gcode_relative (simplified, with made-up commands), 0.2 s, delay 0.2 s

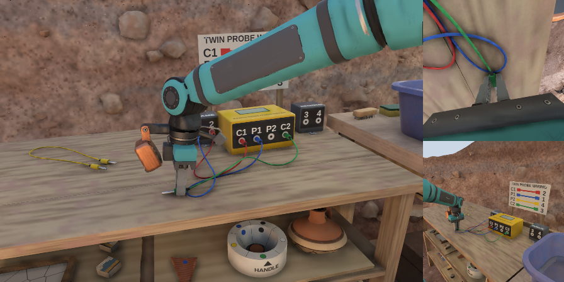R 318 457 14, -4 13 -99, -95 -32 0, 13. Camera -267 306 355, 93 11 -35, 10 -99 -5

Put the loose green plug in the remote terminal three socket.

G91 G1 X5.5 Y-12.6 Z24.5 A0.0 B0.0 C-2.6 S0.0
